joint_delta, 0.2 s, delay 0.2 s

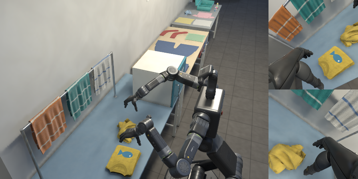R joints 106 2 -103 71 -110 73 -100, 584 66 229, 0 0 -100, 100 -9 0, 89, tips 15 -4 125, 21 99 126, 4 103 126, -12 102 122, -28 101 104. L joints 21 78 14 113 78 -89 19, 404 451 306, 0 0 -100, -100 0 0, 96, tips 15 12 123, 21 -106 124, 4 -106 125, -13 -107 122, -28 -104 102. Torso joints 287. Base. Camera -47 1368 1439, 34 -74 -58, -91 -41 -2

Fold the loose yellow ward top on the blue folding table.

R430473447482439476589494t500497499i500501499m500497500r500498500l500499501 B500500500
